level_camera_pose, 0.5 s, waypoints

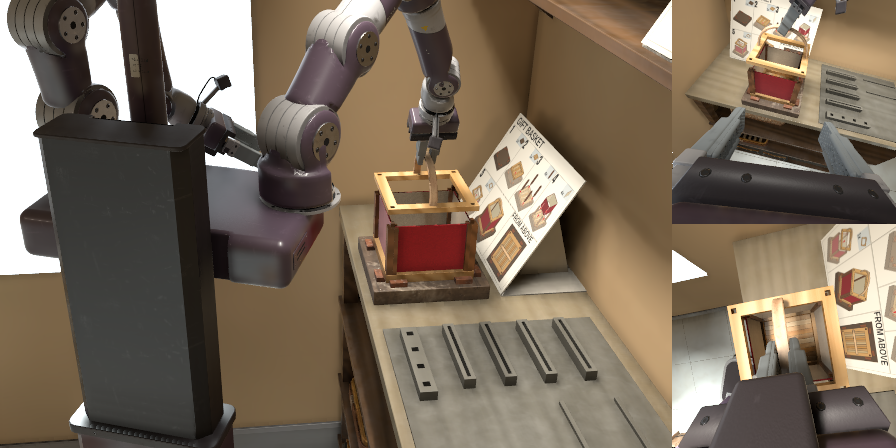R 193 640 1575, -5 90 43, 99 0 11, 16. L -146 592 1473, 82 54 18, 21 1 -98, 94. Base. Camera 1762, 0 45 89, 100 0 0
R548660644495590543599500511016 L464648618582554518521501402094 B500500500

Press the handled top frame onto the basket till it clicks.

R549661644495590543599500511000 B500501500
